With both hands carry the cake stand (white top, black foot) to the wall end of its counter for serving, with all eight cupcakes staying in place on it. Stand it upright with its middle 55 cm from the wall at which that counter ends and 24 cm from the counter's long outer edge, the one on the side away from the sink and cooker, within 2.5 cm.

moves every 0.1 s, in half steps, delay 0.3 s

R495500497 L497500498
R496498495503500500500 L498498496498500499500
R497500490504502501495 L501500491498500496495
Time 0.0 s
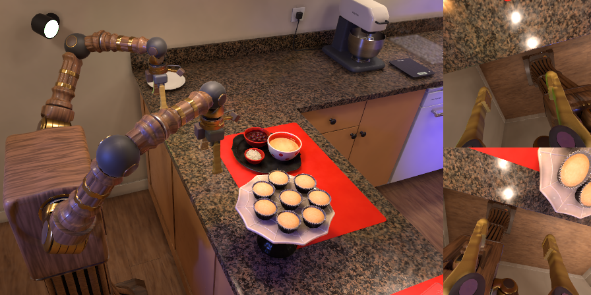C538 R496687471500600500537500407100e441639414 L447700572500600501536500407100e369652584

R496506475510504500500 L511502481494502488500
R495512458520506499496 L523504467488504479496
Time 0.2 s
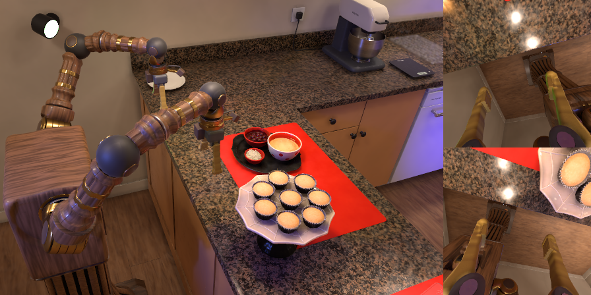C538 R496687471500600500537500407100e440639414 L447700572500600500536500407100e369652584

R500516441530508499500 L535506454481504472500
R502518431534510500495 L542508444477502467495
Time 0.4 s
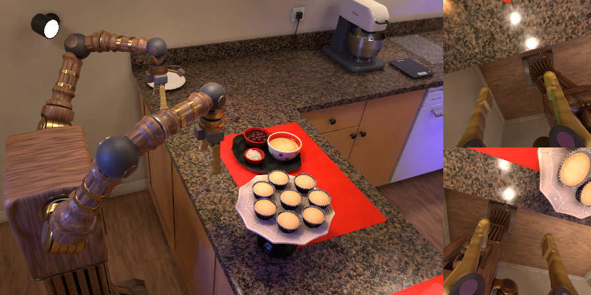C538 R497687470500600501536501407095e440639413 L448700571502600500536499407095e369652584

R506520429537512499500 L546510442472500466500
R509520428537512499495 L547510440471500465495
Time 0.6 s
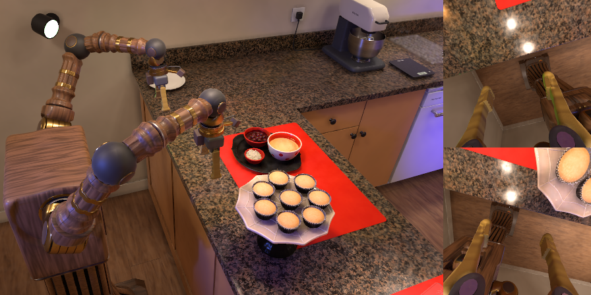C538 R496689466500600508535508407091e440640408 L451701568509600495535493406091e368653584

R513520429537512499500 L547508440469498464500e527536524
R519520428536510501496 L545506439468498465496
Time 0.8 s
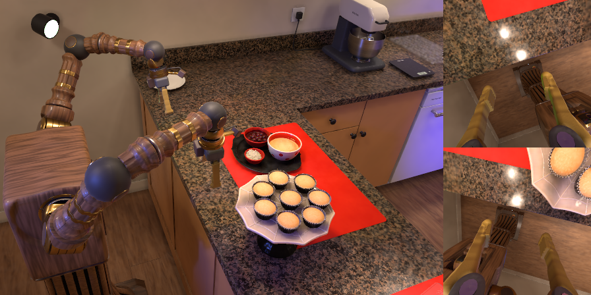C538 R497690460500598519532518407086e439641397 L455702563519598488533482407086e368654586

R522518430536510501500e524572424 L544506441468496465500
R524518431537510499495e531586424 L546508442467494467495
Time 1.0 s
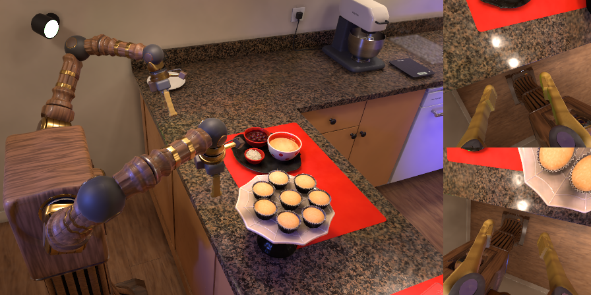C538 R498692453502595531528529409081e437645386 L460703558529594479530471409081e367656588

R527518431537512499500e534600426 L547508440469492468500
R529516430537512499495e535608436 L545506439467492470496
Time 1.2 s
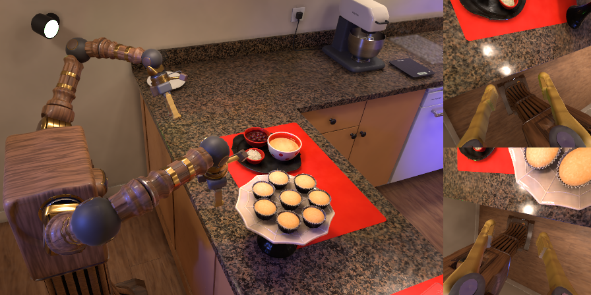C538 R501694447503591542525540412077e437650376 L464704552539588471527459413077e367659590

R534516431536512501500e533610450 L544506441467490470500
R534516434536512501496e531606463 L545506443465488470495
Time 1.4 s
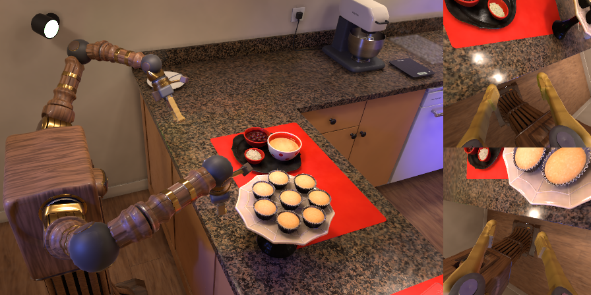C538 R503696441504585552523550417072e437658367 L469704547548580463524448418072e367661592

R534516434536512501500e527594475 L545506443466486471500
R539516434537512499495e520576485 L546508442466484471495
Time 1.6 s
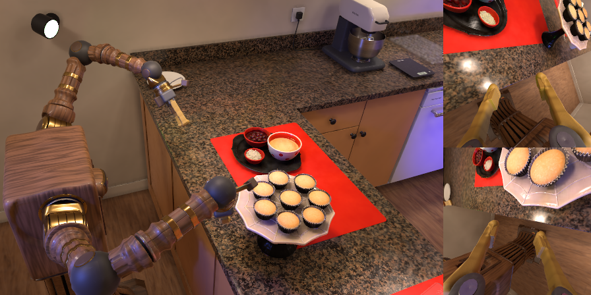C538 R507698435507578562520560422067e438669359 L473705542556571457521438424068e369663593

R540516435537512499500 L544506441468482473500
R541516438537512499495 L542506439468482473496
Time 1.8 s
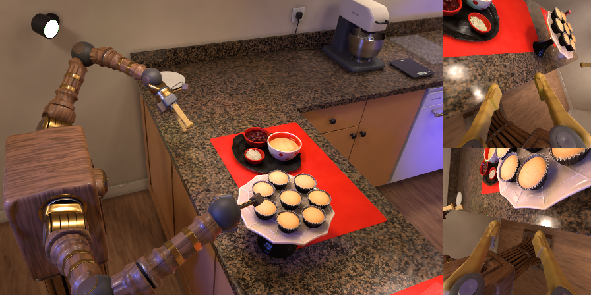C538 R510699429509571570517568429063e440681353 L478706537563561452518429432063e370664593

R542514439537512499500 L542506439468482475500
R544514441537510499496 L544506441468480475495
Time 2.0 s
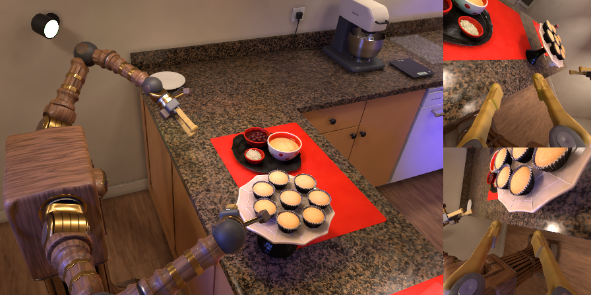C538 R514701424511562578514576437058e440690350 L482707532571550450515421441058e373663592

R547512443537510499500 L543508442468476475500
R548512446537512499495 L543506445470474477495
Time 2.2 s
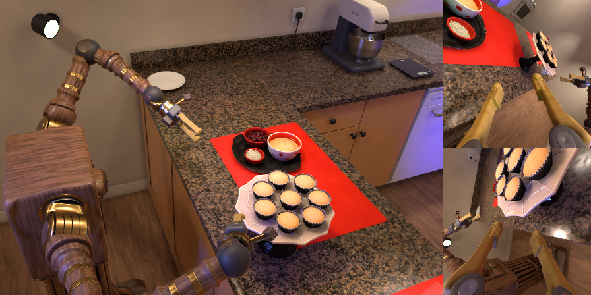C538 R519702418514552584512583446053e439696348 L487707527577539450511414450054e377658587

R550512450537512499500 L543508445470474477500
R552512451537512499495 L545506446473474476496
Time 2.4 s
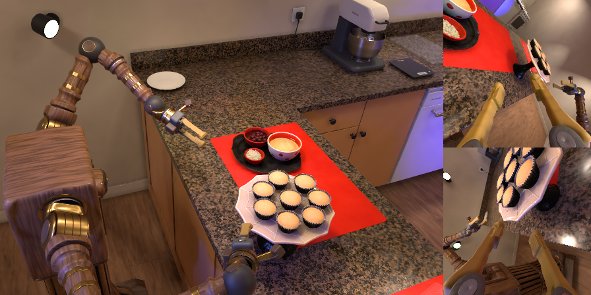C538 R524704413517542589511589456049e439699347 L491708521583529451507409459049e383653579

R557512454537512499500 L545506446473472476500
R558514455536512498496 L544506448474470477495
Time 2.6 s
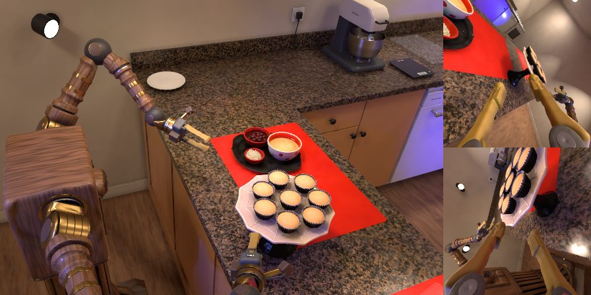C538 R529705408520531593509594467044e439701347 L495709517588518456504405468044e390650571

R561514462536512498500 L544506448474468477500
R563512469537512499496 L544506448476468478496
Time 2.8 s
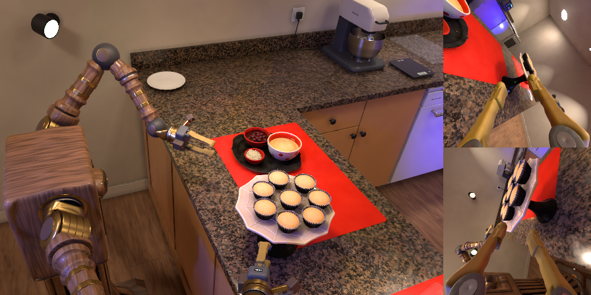C538 R534707403524520595508597478039e441700348 L500709512592508462499403477040e399651564

R563512483537512499500 L544506448478468480500
R560512498536512501497 L541506448479468481497
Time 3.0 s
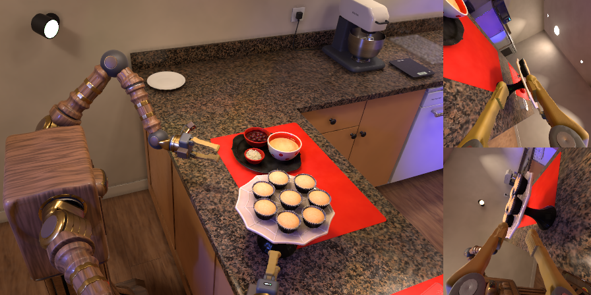C538 R540708399527509596508599488035e445700351 L504710507596499471494401485035e407654558

R547510516532510500500 L534506455484472481500
R530506526527508500500 L525504464486476485500
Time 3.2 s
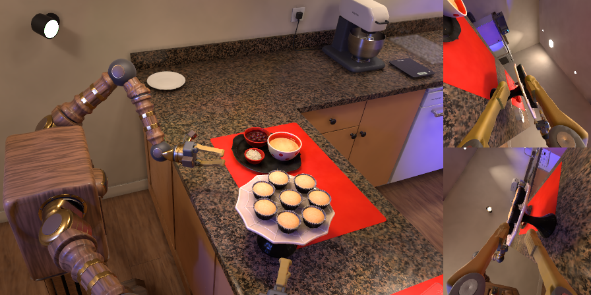C538 R547710396530498595508600500031e451700356 L509711502598491481489401491031e414659551

R513502526518506498500 L517502475491484489500
R501498520510504500500 L509498484495490494500
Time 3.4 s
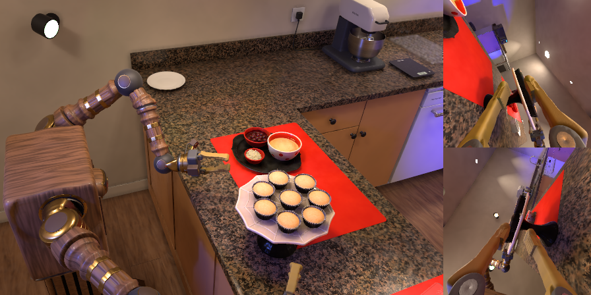C538 R553711396534488593508599510028e458703362 L513712498598484492484401496028e421664544

R492496511504502501500
hold
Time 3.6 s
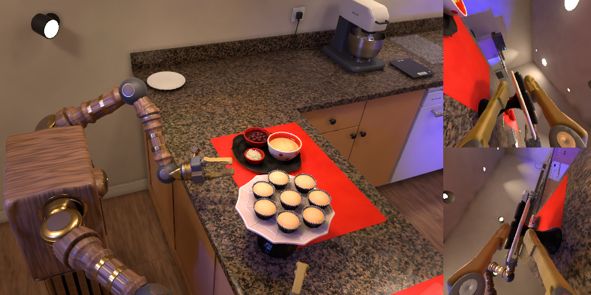C538 R557712399535480591509598518028e462707366 L516712495598479499479402499028e425669538

L497498498
hold
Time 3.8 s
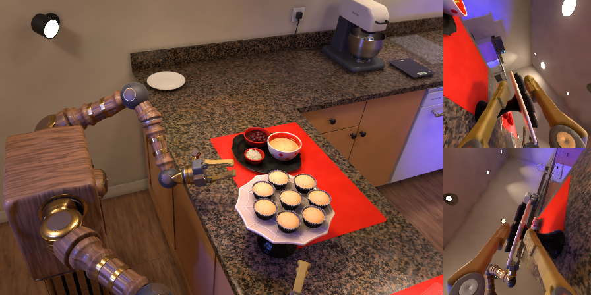C538 R558713400536478591509598520028e463708367 L517712494597478502478402499028e427672535

hold
hold
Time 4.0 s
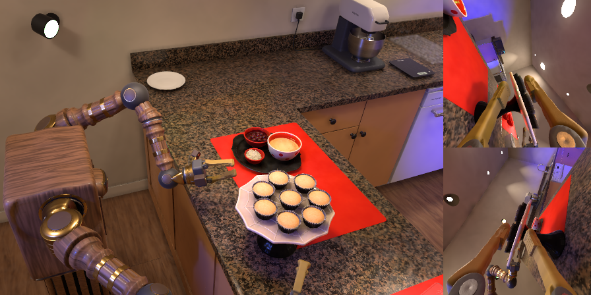C538 R558712400536477590509597521028e463708367 L517712494597478503478403499028e427672535

hold
hold
R486494502 L494496498
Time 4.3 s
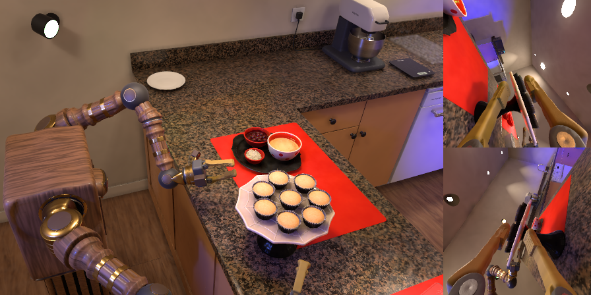C538 R558712400536477590509597521028e463708367 L517712494597478503478403499028e427672535

hold
hold
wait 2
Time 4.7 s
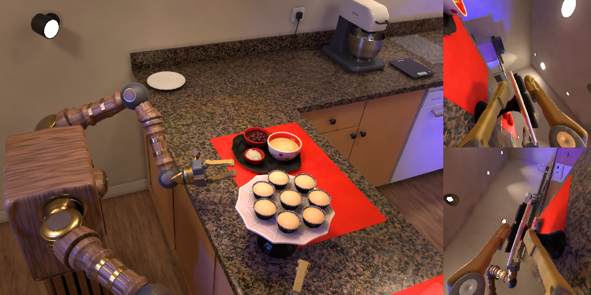C538 R558712400536477590509597521028e463708367 L517712493597478503478402499028e427672535

R490496510 L502498494
R493496520500502500497 L511498488500500500497
R496496537 L526498477
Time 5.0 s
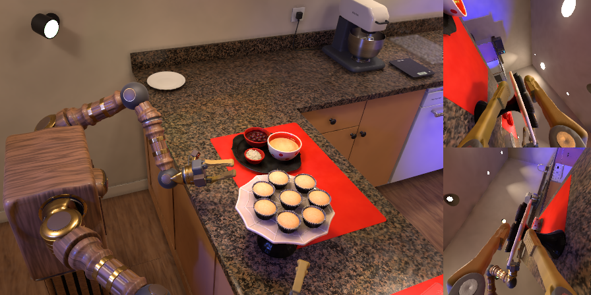C538 R558712400536477590509597521028e462708366 L517712493597478503478402499028e427672535

R500496549500500500496 L540498467500500500497e526556487
R500496559500500500500 L550498460e531570487
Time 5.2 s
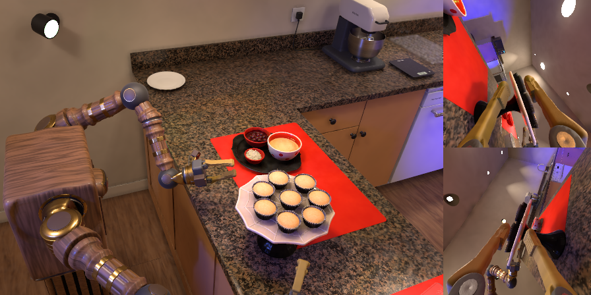C538 R558712401536477590509597521028e462708366 L517712493597478503478403499028e427672535

R501496564 L553498459e533582491
R498496562 L552498461e530584489
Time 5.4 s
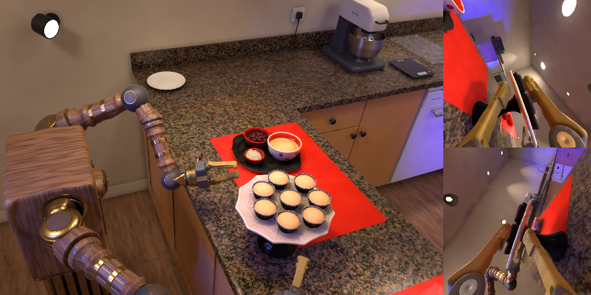C538 R558712404537477590509597521024e462707366 L520712491597478503478403499024e427673533

R496496558 L546498462e525580481
R496498548 L539500469500502500497e520570478
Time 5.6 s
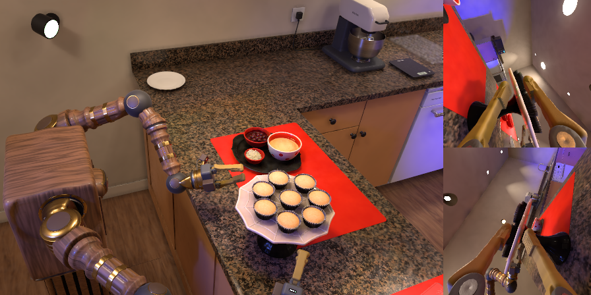C538 R559712410537477590509597521024e462706367 L525712487597478503478402500024e430677532

R495498538500500500497 L530498475e517562480
R493496524 L518498485e512552489
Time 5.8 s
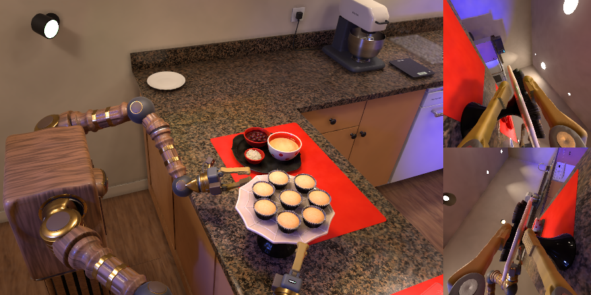C538 R560712415537477590509597521024e462705367 L531712484597478503478402500024e432683531

L507498490e509542494
R492496504 Le507532497
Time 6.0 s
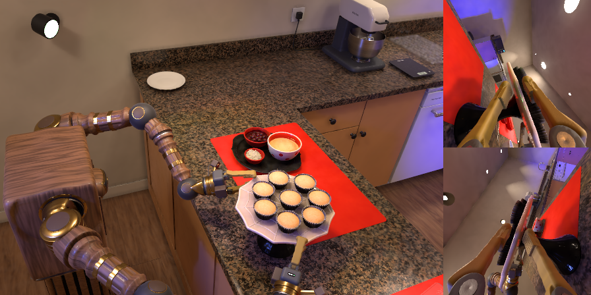C538 R560712420537477590509597521024e463705367 L535712481597478503478402500021e433688529

hold
hold
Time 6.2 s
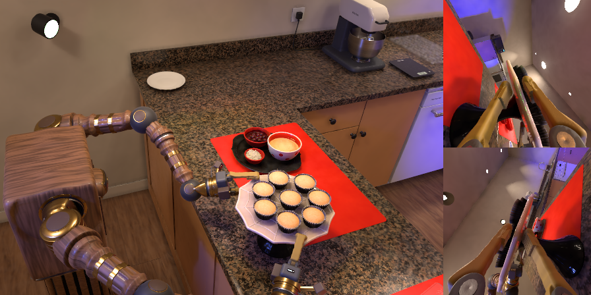C538 R560712422536477590509597521021e463705367 L536712479597478503478402500021e434691528

R494498498499502502492 L496498499501500498491
hold
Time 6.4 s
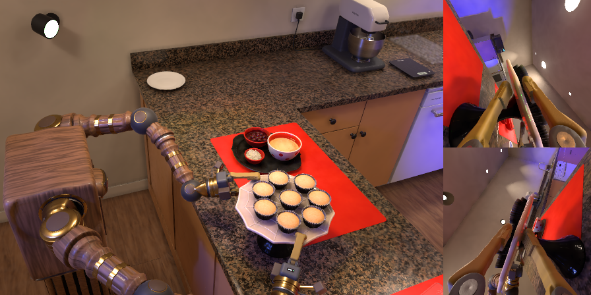C538 R560712422537477590509597521021e463705367 L537712479597478503478402500021e434692528

L496498499
R494496498500500500500
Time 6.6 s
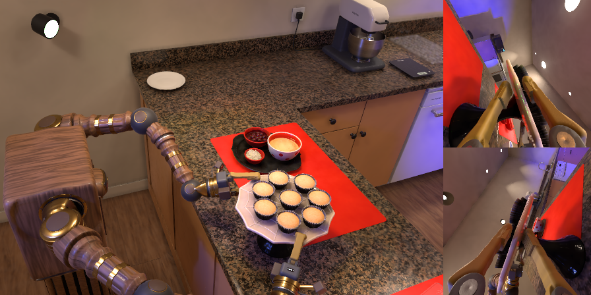C538 R560712422537477590509597521021e463705367 L537712479597478502478402500021e434692528

hold
hold
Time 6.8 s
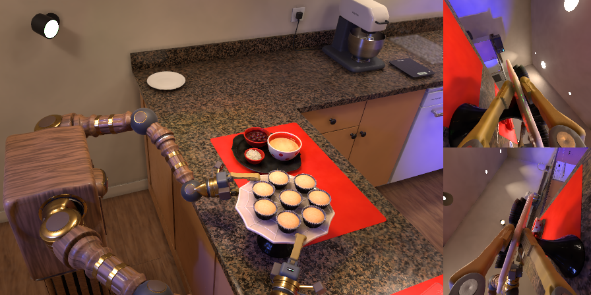C538 R560712422537477590509597521013e463704367 L537712479597477502477403499012e434693528

R493496500
hold
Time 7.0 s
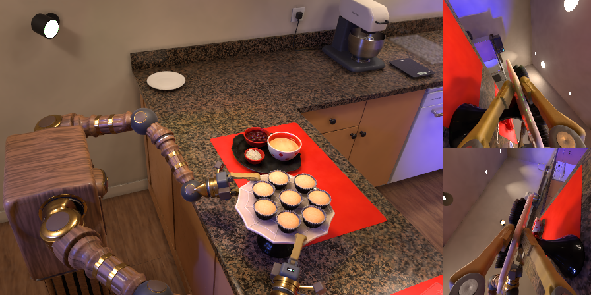C538 R560712422537477590509597521013e463704367 L537712479597477502477403499012e434693528

hold
R493496500500500500487 L496498499500500500487
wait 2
L494496501
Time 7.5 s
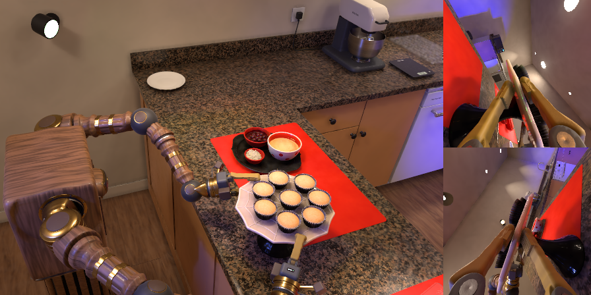C538 R560712422537477590509597521013e463704367 L537712479597477502477403499012e434693528

hold
hold
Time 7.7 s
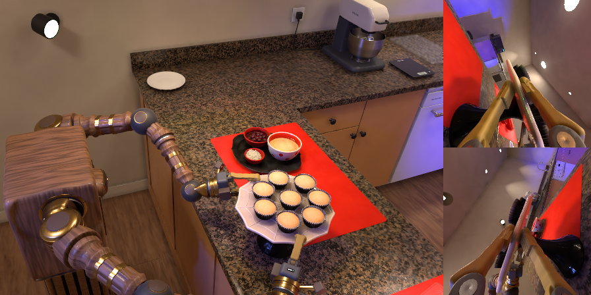C538 R560713422537478590509597521009e463705367 L537712479597477502477403499009e434693528

hold
hold
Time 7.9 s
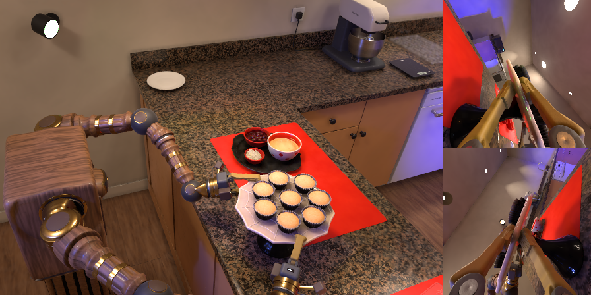C538 R560713422537478590509597520009e463705367 L537712479597478502478403498008e434693528

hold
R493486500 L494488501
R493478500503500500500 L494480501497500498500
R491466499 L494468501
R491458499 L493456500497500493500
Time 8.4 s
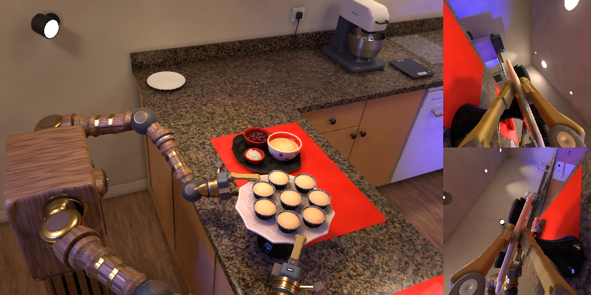C538 R560713422537478590509598520008e463704367 L537712479597478502478403498008e434692528

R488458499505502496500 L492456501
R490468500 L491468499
